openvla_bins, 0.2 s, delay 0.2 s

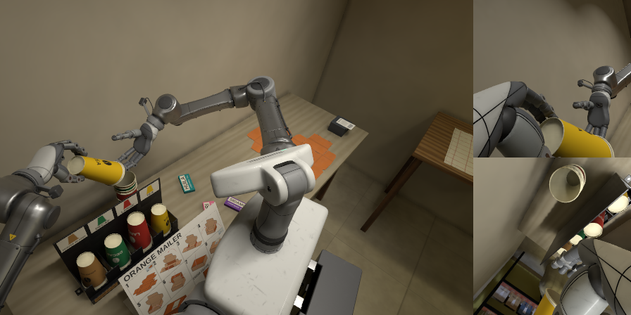R -396 -19 935, -61 40 -68, -19 77 61, 104, tips 9 -10 133, 25 112 135, 6 112 136, -12 113 132. L -428 22 782, 19 21 96, 17 95 -25, 50, tips 13 -17 134, 25 -82 135, 7 -83 135, -11 -45 62. Base. Camera 1164, 12 -72 -69

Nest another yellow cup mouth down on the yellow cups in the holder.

132 114 140 168 150 109 255 128 128 128 128 128 128 128 128 128 128 128 128 157 133 159 109 123 158 85 128 128 128 128 128 128 128 128 128 128 128 128 128 128 128
